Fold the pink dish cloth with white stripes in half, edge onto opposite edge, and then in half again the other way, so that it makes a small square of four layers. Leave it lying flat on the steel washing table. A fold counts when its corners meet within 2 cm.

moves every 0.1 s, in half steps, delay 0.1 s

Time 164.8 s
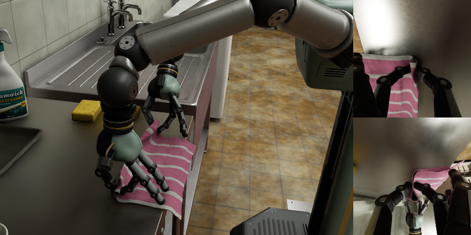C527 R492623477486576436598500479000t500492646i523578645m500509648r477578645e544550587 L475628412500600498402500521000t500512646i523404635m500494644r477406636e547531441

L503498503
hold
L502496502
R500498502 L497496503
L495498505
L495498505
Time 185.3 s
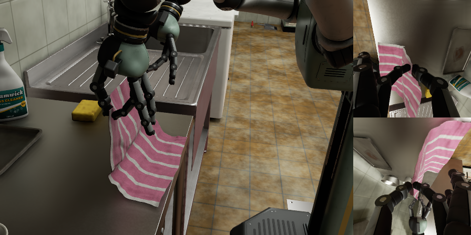C527 R484579478464572441593530480000t500491646i523578645m500508648r477577645e546549582 L472581411476597503405476521000t500507646i523413641m500490648r477422645e563512438

hold
hold
hold
L503500503
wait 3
R490510508499500504500 L488508506501500506500
R475522511501500506500 L474520508504500511500
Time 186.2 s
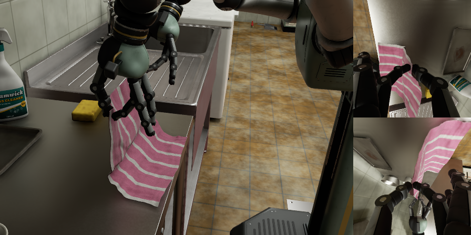C527 R483579478464572440593530480000t500491646i523578645m500508648r477577645e546549582 L472581411476597503405476521000t500507646i523413641m500490648r477422645e564512438

R462532512502500511500 L462530512505500515500
R457538511503500513500 L456538513504500519500
R458548513503500515500 L458546513503500521500
R464550512503500515500 L462548512504500519500
R473554512503502515500 L471550510504500517500
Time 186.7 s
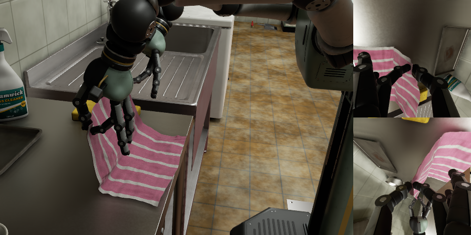C527 R471592481455568442589542481000t500491646i523578645m500508648r477577645e544556584 L459594414460591507411459519000t500507646i523413641m500490648r477422645e564521429

R482550508503502513500 L482548508503500515500e503546470
R508548502502500509500 L508544502
R532542495 L534540493501500504500
R549532493 L549530491
R555524492 L556524490
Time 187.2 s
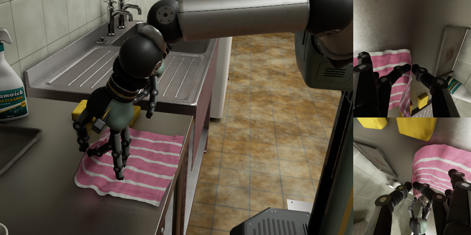C527 R474604481451566443586548482000t500491646i523578645m500508648r477577645e543566589 L462606414453588509414453519000t500507646i523413641m500490648r477422645e572530419

R544518494 L545514492
R530512496 L530510496
R515504499 L515506499
L506500501
hold
